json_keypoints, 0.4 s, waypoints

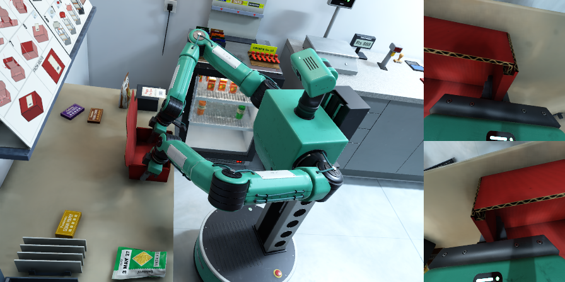R 567 -263 21, 37 -9 -93, 25 97 0, 9. L 623 -50 22, 38 -10 -92, 25 97 0, 9. Base. Camera 804 819 1052, -33 -67 -66, -94 28 20
{"right": {"points": [522.3, -252.1, 132.0, 562.9, -277.1, 20.9, 570.1, -248.9, 21.0]}, "left": {"points": [578.3, -38.2, 132.5, 627.0, -35.9, 21.9, 619.8, -64.2, 22.0]}, "base": [0.0, 0.0, 0.000]}

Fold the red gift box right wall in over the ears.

{"right": {"points": [530.5, -251.3, 143.4, 561.7, -284.9, 30.0, 573.8, -239.1, 29.7]}, "left": {"points": [581.2, -37.2, 144.3, 628.2, -28.3, 32.0, 616.4, -70.4, 32.3]}, "base": [-0.2, 0.3, 0.001]}
